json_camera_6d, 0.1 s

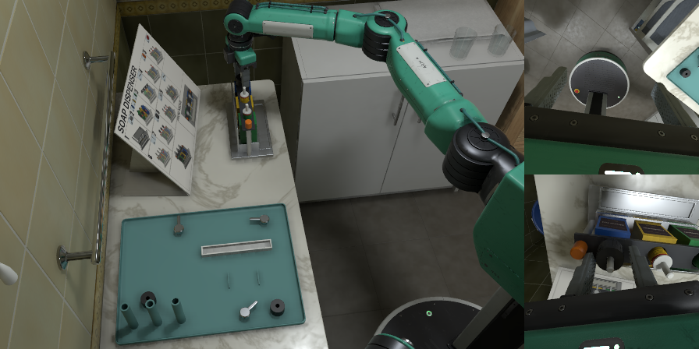R -59 -281 1498, 0 61 80, 41 73 -55, 44. L 142 357 752, 0 61 79, -56 -65 50, 110. Base. Camera 1175, 0 -61 -79
{"right": {"position": [-0.059, -0.281, 1.498], "rotation": [0.912, -0.326, 0.248, 0.410, 0.726, -0.553], "gripper": 0.044}, "left": {"position": [0.142, 0.357, 0.752], "rotation": [-0.825, 0.450, -0.342, -0.565, -0.654, 0.503], "gripper": 0.110}, "base": [0.000, 0.000, 0.000]}

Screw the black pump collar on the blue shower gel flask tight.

{"right": {"position": [-0.059, -0.282, 1.498], "rotation": [0.915, -0.321, 0.245, 0.404, 0.727, -0.555], "gripper": 0.046}, "left": {"position": [0.142, 0.357, 0.752], "rotation": [-0.825, 0.450, -0.342, -0.565, -0.653, 0.504], "gripper": 0.110}, "base": [0.000, 0.000, 0.000]}
